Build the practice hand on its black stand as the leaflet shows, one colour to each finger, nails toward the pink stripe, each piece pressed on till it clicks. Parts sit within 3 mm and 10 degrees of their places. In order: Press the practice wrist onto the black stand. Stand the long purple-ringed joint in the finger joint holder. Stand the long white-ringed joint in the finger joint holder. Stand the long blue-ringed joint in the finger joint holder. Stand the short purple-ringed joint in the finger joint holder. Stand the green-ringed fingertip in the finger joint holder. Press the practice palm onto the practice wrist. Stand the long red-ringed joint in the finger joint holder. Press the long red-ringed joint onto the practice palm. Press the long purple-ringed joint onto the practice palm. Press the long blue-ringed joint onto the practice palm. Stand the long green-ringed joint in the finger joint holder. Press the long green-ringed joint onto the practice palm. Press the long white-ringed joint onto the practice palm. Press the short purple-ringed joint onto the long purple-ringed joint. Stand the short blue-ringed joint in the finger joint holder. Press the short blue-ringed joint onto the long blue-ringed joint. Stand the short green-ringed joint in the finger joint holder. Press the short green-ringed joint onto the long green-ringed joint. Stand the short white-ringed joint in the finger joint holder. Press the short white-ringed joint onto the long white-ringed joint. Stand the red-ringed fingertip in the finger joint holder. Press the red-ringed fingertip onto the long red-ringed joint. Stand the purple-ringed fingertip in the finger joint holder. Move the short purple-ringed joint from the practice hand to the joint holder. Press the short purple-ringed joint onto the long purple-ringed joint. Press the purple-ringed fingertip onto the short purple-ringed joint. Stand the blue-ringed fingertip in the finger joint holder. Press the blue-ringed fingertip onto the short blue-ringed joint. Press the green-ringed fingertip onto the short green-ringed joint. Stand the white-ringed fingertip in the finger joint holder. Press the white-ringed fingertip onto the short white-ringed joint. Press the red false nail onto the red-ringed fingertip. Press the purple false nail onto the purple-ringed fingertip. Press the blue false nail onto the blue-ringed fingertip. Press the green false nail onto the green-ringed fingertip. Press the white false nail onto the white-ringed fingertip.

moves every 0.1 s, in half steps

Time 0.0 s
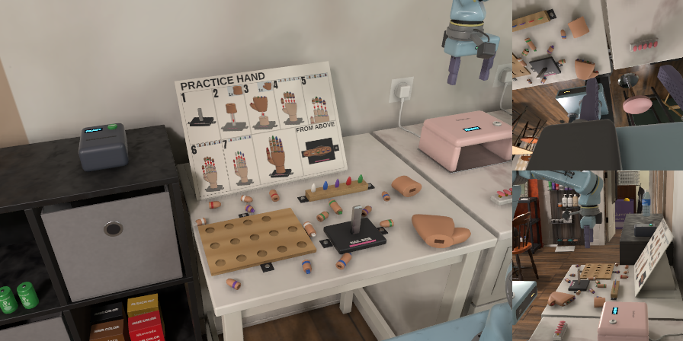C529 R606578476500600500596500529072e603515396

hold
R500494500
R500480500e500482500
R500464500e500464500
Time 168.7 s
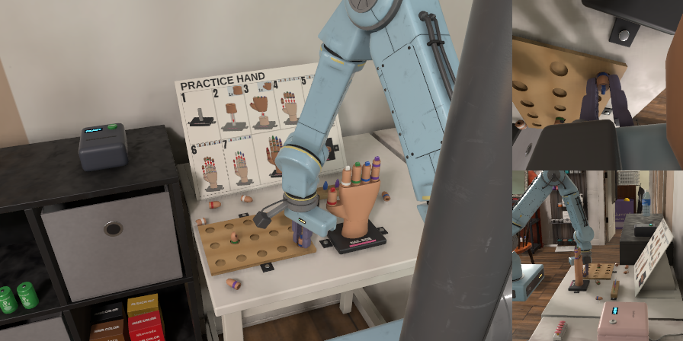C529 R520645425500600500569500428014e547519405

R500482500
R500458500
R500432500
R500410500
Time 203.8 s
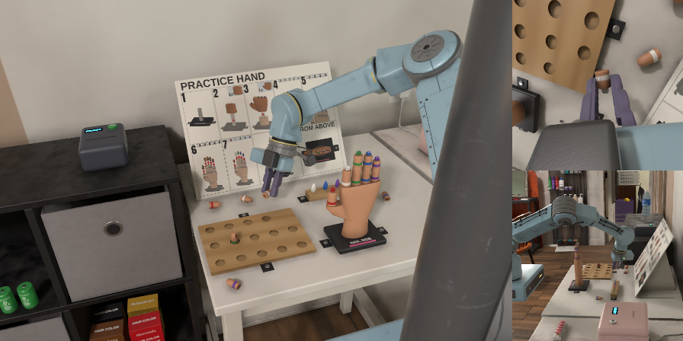C529 R505636456479591465431511571016e577552435

R458474427507526431500e365424457
R457490423512528427500e358452458
R461498425518526429500e359474456
R458500425521526429500
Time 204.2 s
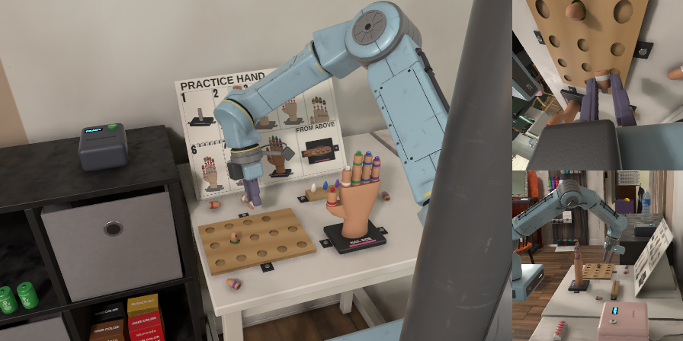C529 R496633440522594473459534585016e548541426

R457500423525526431500
R458500425529524431500
R458500425532522432500
R457506423536520434500
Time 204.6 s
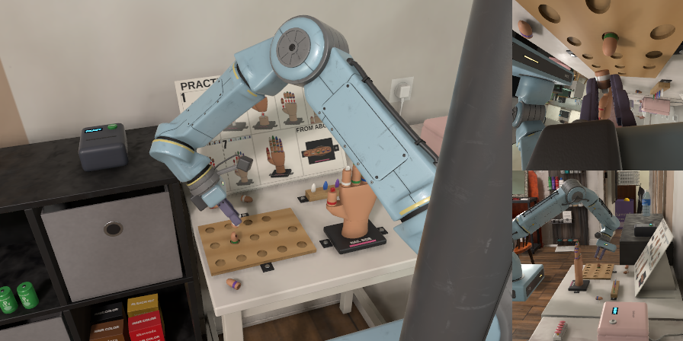C529 R487632424562576483493527596016e518543413

R460514424537518436500
R466526436530512447500
R475538454523508461500
R487532477513504480500
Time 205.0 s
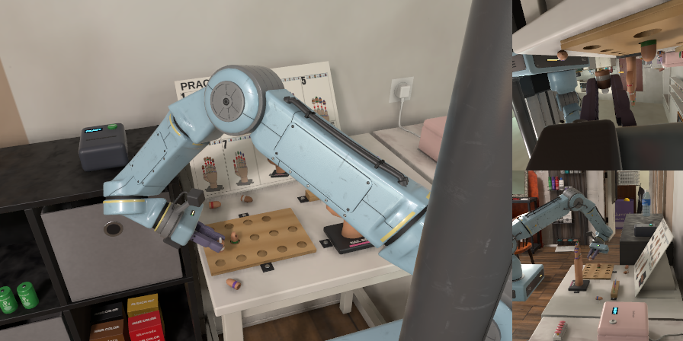C529 R480637410586550491509503600016e495556400

R495520492505500492500e484526498
R501510497
hold
R500500500
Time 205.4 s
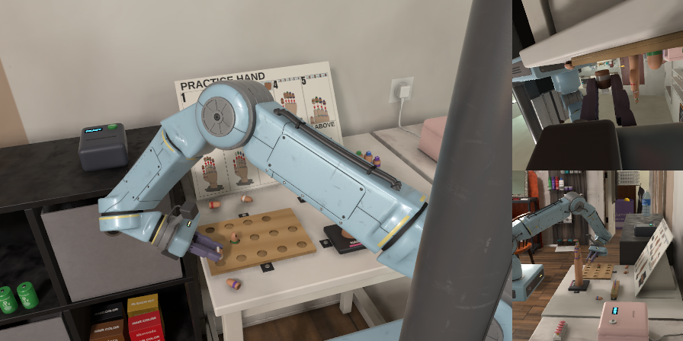C529 R480640409588547492509501600016e493560400

hold
hold
R503502501503500498500
R504506502505500497500
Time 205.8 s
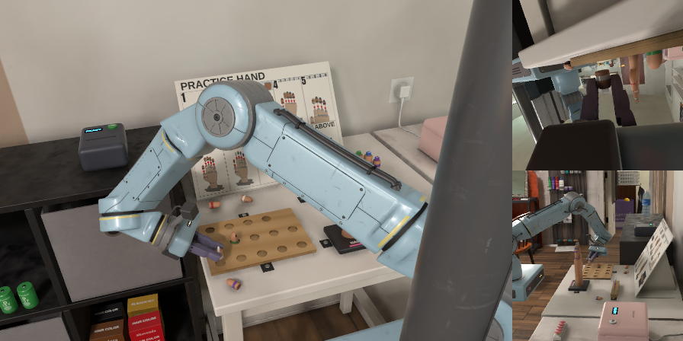C529 R480640409588547493509499600016e493560399

R503512501
R503518501502500499500
R500516500
R500512500
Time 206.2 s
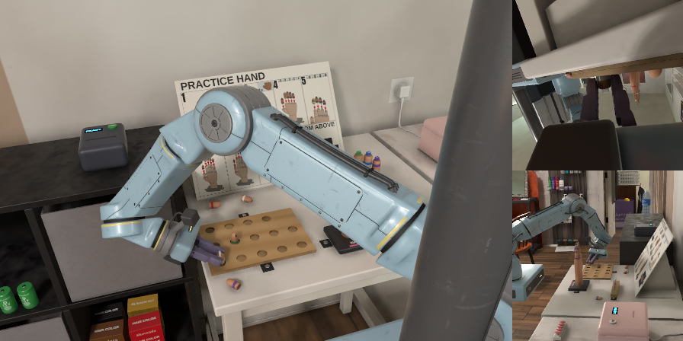C529 R480643409588546493509498600016e492562400

R500506500
hold
hold
R500500500500500500511
hold
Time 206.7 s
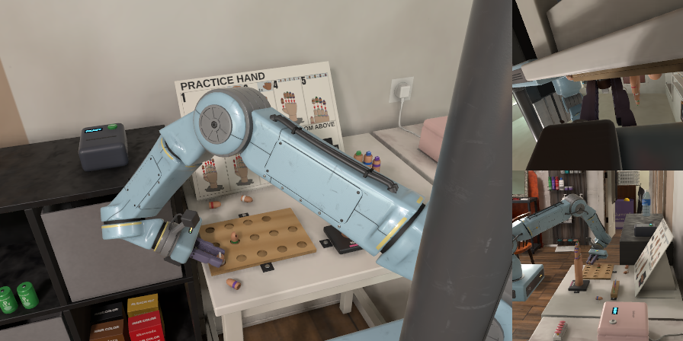C529 R480644409588546493509498600016e492563400

hold
hold
hold
R501500497
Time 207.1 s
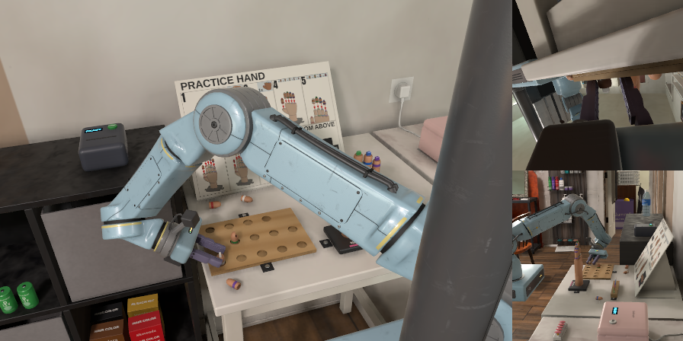C529 R480644409588546493509498600027e492563400

R499500496
R497490495
R494480499
R491466501
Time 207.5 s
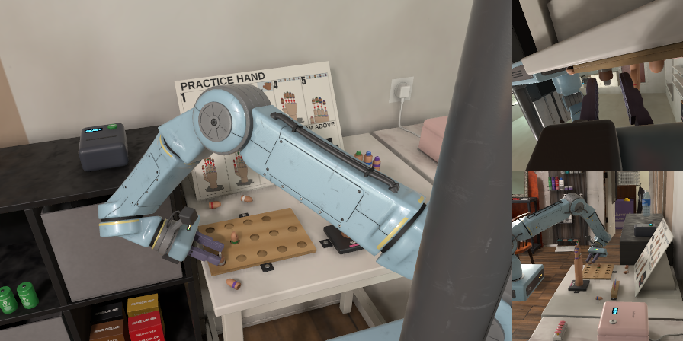C529 R480642408588546493509498600027e492561399

R488456500
R490464499504502502500
R496484501507504507500
R498496501518512517500
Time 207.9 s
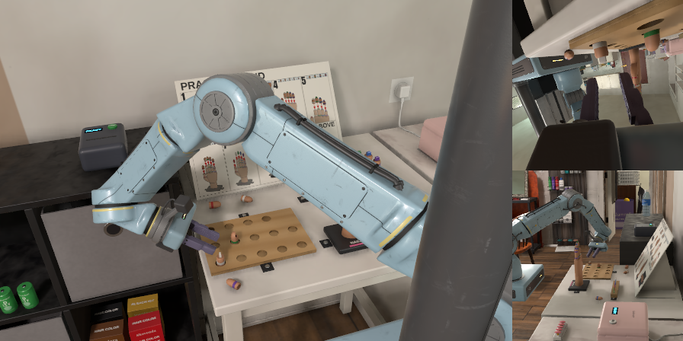C529 R478635409586550493512494599027e493556397

R499498503529518529500
R499500503538526540500e556444528
R499500503541532545500
R499500503539538549500
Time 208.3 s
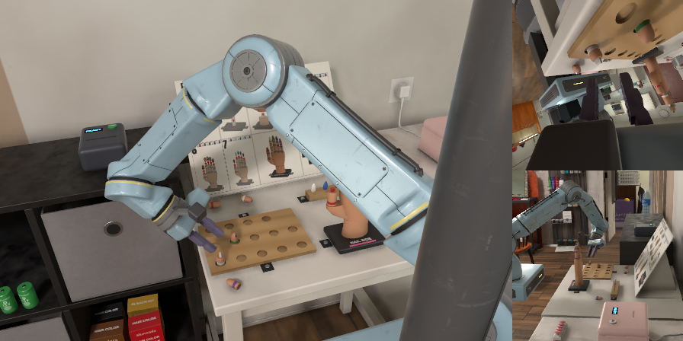C529 R478635409566575495537474589027e504545402

R499500503537542553500
R499500503534546552500
R498498504528550551500
R498500504522550552500
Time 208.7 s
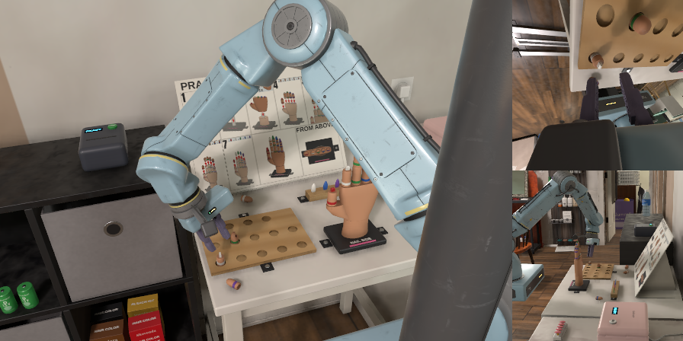C529 R477635410531595498574477563027e518531403

R499500503517550551500
R498506501511542543500
R498514504506532532500
R498518504503518519500
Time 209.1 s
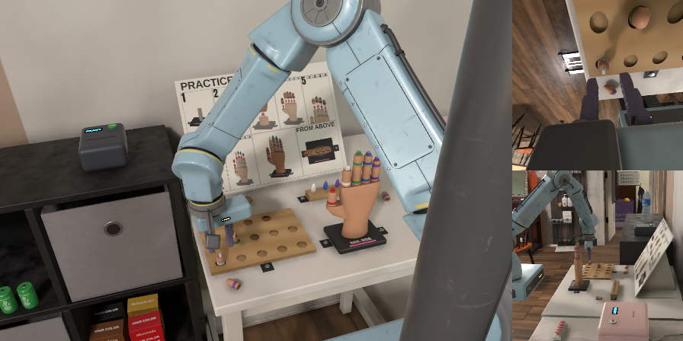C529 R477637410502600500593498538027e528524401

R498514501501508509500
R500508500
hold
hold
hold
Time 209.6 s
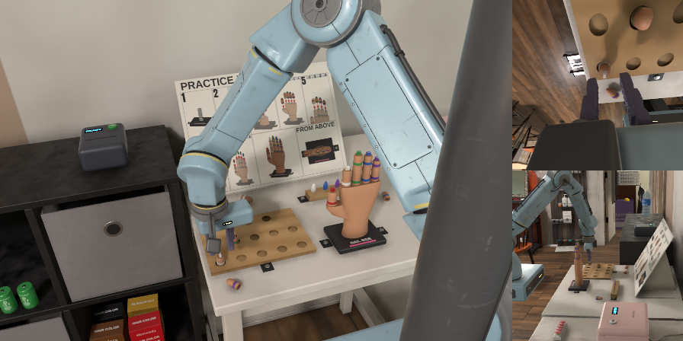C529 R477639410500600500593500536027e528524402

R500506500500498500500
R503512501500496500500
R503522501
R500530500
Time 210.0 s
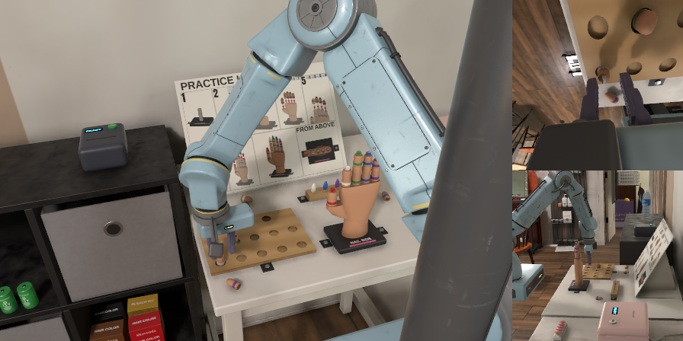C529 R478642410500600500593500538027e527525403

R500526500
R500516500500498500482
hold
R500502500500500500500
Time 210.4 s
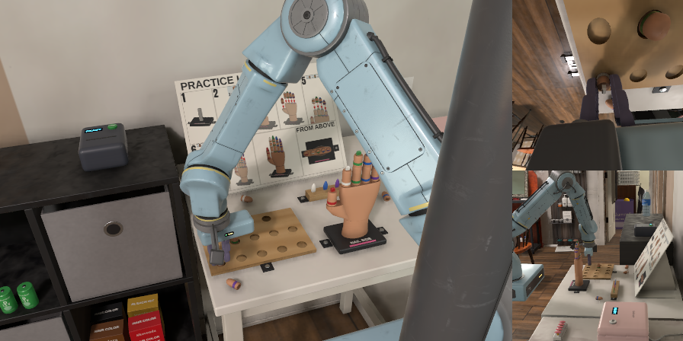C529 R478645410500600500592500538015e525528404

hold
hold
hold
hold
R500494500
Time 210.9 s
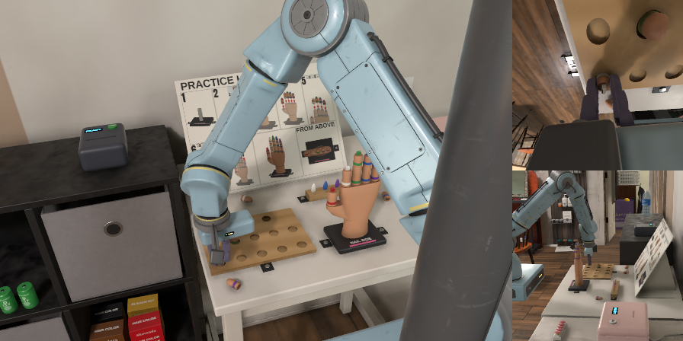C529 R478645410500600500592500538014e525528404

R500484500
R506460501500504500500e529478493
R516434506500512500500e548462483
R543414515500526500500e569444470
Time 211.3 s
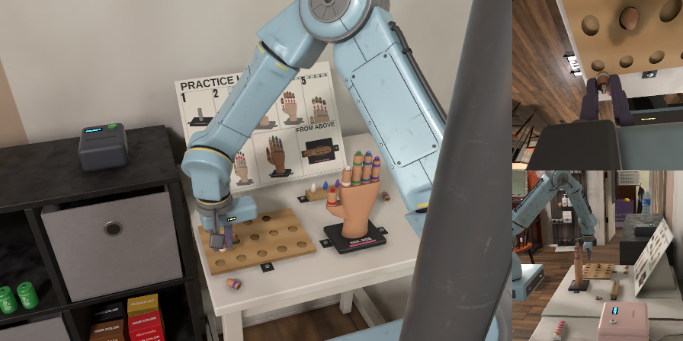C529 R480634411500600500595500532014e531523401

R568404520500542500500e583434455
R590400528500556500500
R599398531498564501500
R606400534498568501500
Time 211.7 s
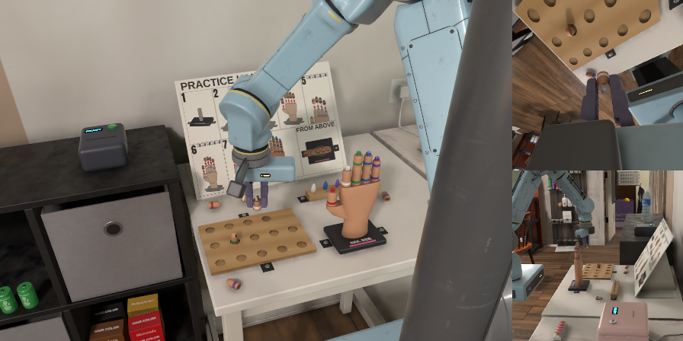C529 R500612418499600500599501489014e550508389

R607406533499568498500
R606426534499568498500
R607444536500570500500
R605470537500568500500
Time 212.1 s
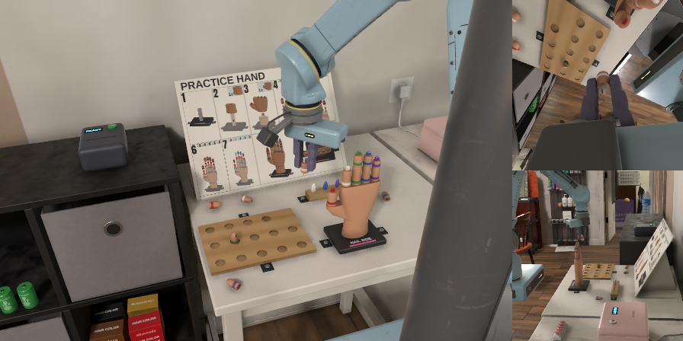C529 R523597425500600500581500441014e562500372

R603488533500566500500
R586500530500554500500
R566502521500542500500
R539504513500526500500
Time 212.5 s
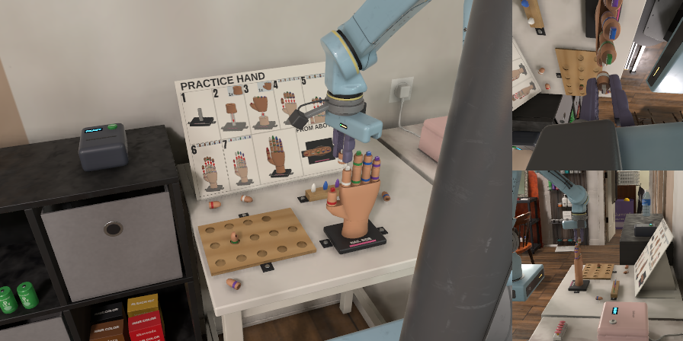C529 R539597430500600500556500417014e566499369

R518504505
R504502502500502500500
hold
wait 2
R502504499499502498500
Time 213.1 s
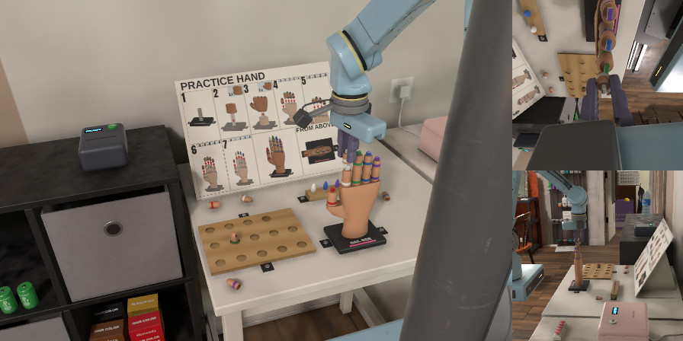C529 R541598431500600500552500415014e567499370

R503508498499504498500
R502508499
R503506501500502500500
R501508502
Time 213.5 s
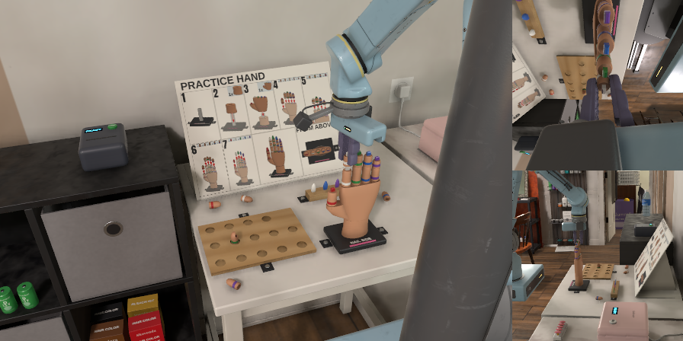C529 R541599431501600500550499413014e566499370

R500512500
R500514500
R500516500
R500518500
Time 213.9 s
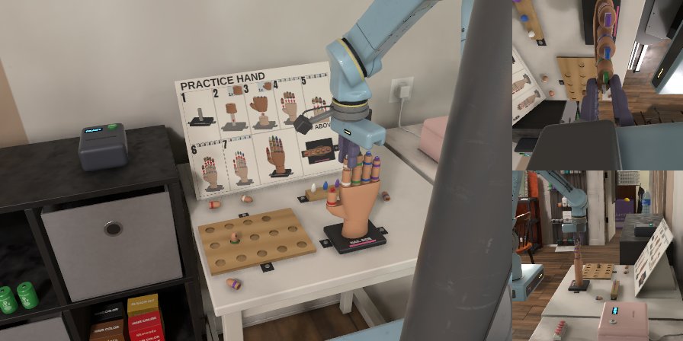C529 R541601431501600500550500413014e566499372

R502520499
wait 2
R500510500
R500506500
R500502500
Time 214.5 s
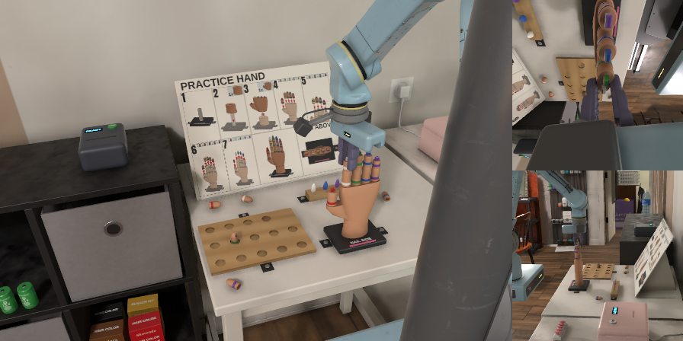C529 R541602431501600500550499413014e566500372

R502498499
hold
R500498500
hold
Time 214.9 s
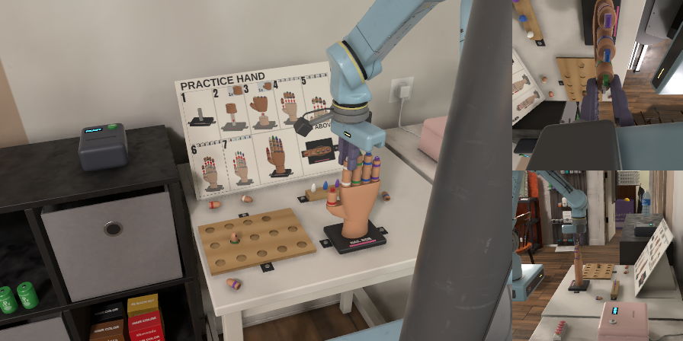C529 R541602431500600500550500413014e566499372

hold
R500500500
R500500500500500500510
hold
hold
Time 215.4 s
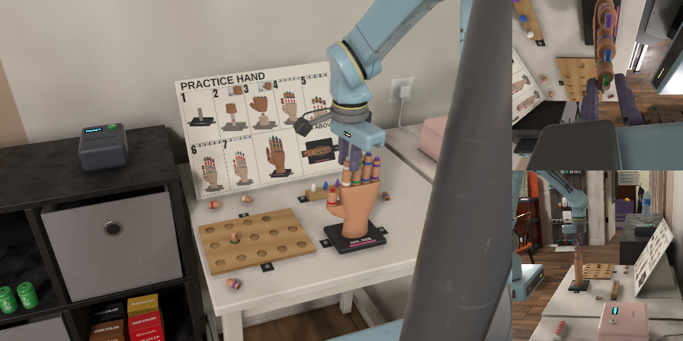C529 R541602431500600500550500413025e566499372

hold
hold
R499502503
R498500504
R498488504
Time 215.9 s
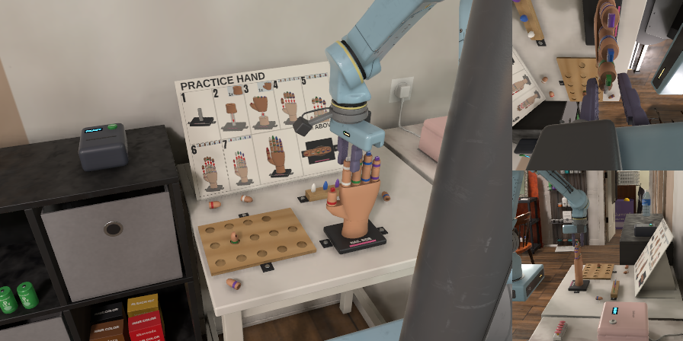C529 R541601432500600500550499413025e566500373

R497472502
R491456504499502503500
R479448511500504507500
R456464524496508517500
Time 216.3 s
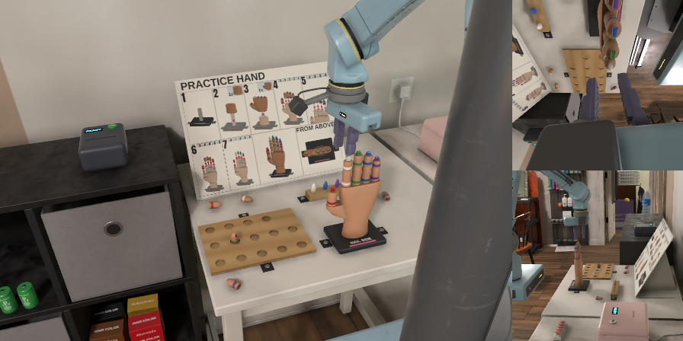C529 R538592433496600500548501412025e566499369

R431486538493510526500e505512544
R412500548493512533500e506520565
R404508551492516539500
R400526551490516540500
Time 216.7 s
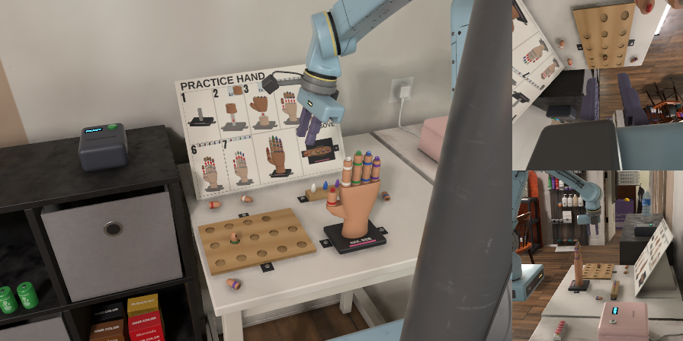C529 R521592442475597495539506408025e567502381

R398550557489514538500
R397576555487514539500
R399594554487514539500
R402600552486514538500
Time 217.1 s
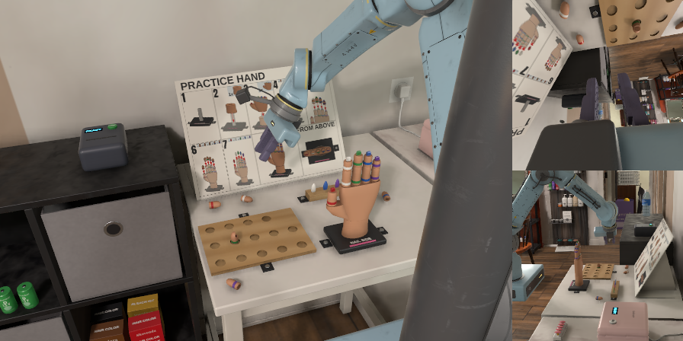C529 R496609455445583490526505403025e566516405

R404602551486514538500e480604613
R414606547489512534500e478612602
R424608540490508528500
R449598528491506520500
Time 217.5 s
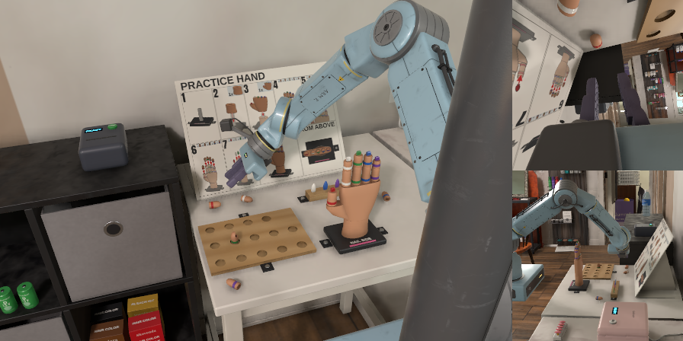C529 R478632465427567487517500402025e562540428

R474582515496504512500
R491554504
R498532501
R500512500
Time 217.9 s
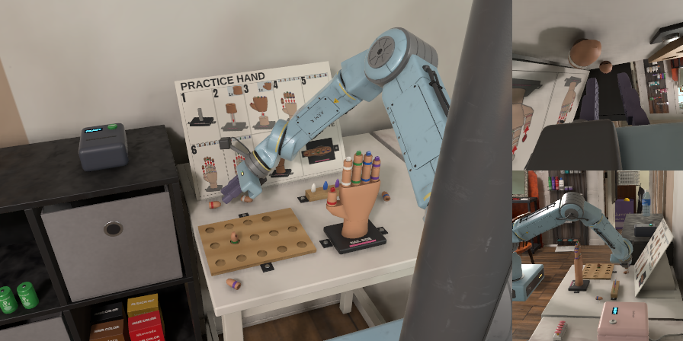C529 R476642466425565488516500401025e563553435

hold
hold
R495504496
R490508495498502501500
R478516493
